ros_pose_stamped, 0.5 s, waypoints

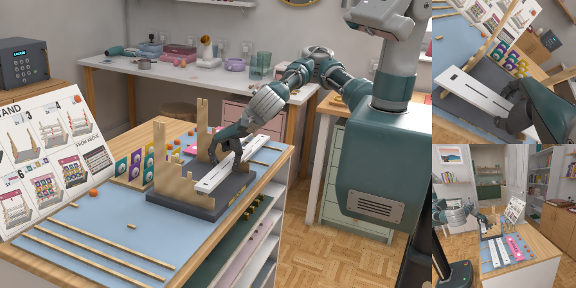R 440 -78 107, -2 -3 -100, 100 -1 -2, 38, tips 15 21 124, 24 74 125, 7 74 125, -10 43 56, -22 42 51. Base. Camera 3 860 624, 41 -82 -40, -88 -46 4
pose: {position: {x: 0.4404, y: -0.0782, z: 0.1067}, orientation: {x: 0.711, y: 0.703, z: -0.018, w: 0.005}}
gripper: {position: 0.0379}
thumb: {thumb_x: 0.0149, thumb_y: 0.0212, thumb_z: 0.1244}
index: {index_x: 0.0244, index_y: 0.0738, index_z: 0.1254}
middle: {middle_x: 0.0069, middle_y: 0.0743, middle_z: 0.1251}
ring: {ring_x: -0.0102, ring_y: 0.0430, ring_z: 0.0562}
little: {little_x: -0.0217, little_y: 0.0416, little_z: 0.0511}
base: {forward: 0.0000, left: 0.0000, turn_left: 0.000}

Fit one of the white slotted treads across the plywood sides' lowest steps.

pose: {position: {x: 0.4394, y: -0.0778, z: 0.0989}, orientation: {x: 0.711, y: 0.703, z: -0.019, w: 0.005}}
gripper: {position: 0.0229}
thumb: {thumb_x: 0.0195, thumb_y: 0.0561, thumb_z: 0.1121}
index: {index_x: 0.0223, index_y: 0.0559, index_z: 0.1204}
middle: {middle_x: 0.0058, middle_y: 0.0572, middle_z: 0.1192}
ring: {ring_x: -0.0104, ring_y: 0.0433, ring_z: 0.0561}
little: {little_x: -0.0213, little_y: 0.0415, little_z: 0.0511}
base: {forward: 0.0000, left: 0.0002, turn_left: 0.000}
